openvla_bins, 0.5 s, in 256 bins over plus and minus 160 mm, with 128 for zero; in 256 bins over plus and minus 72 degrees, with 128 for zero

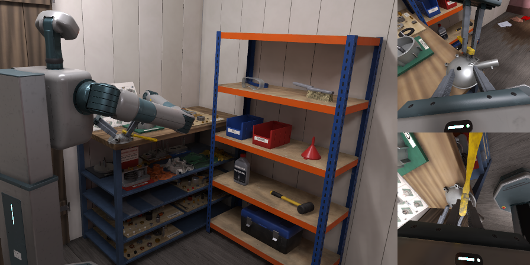R -403 1 1925, -55 74 39, 20 57 -80, 21. L -489 5 1942, 73 62 29, 14 28 -95, 58. Base. Camera 1470, 4 -96 -28

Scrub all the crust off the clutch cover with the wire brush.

131 132 131 128 128 128 1 128 128 128 128 128 128 115 128 128 128
